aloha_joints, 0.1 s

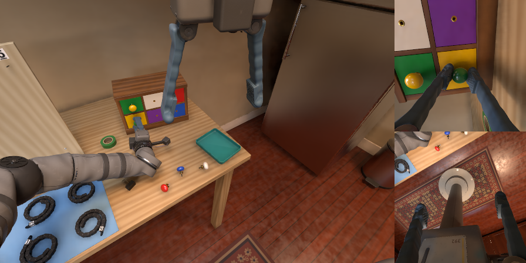R joints 127 33 -81 114 -94 127 -139, 327 -94 1255, 0 0 -100, 5 -100 0, 124. L joints 72 13 -117 73 13 -88 -134, 762 99 870, 98 15 -11, -14 22 -96, 25. Camera 100 -18 1430, 70 -16 -70, -22 -98 0
[1.257, 0.234, -2.045, 1.266, 0.225, -1.534, -2.341, 0.20, 2.222, 0.576, -1.412, 1.995, -1.634, 2.219, -2.434, 1.00]

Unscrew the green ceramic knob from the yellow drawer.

[1.244, 0.245, -2.010, 1.273, 0.213, -1.523, -2.272, 0.13, 2.222, 0.576, -1.411, 1.995, -1.634, 2.219, -2.434, 1.00]
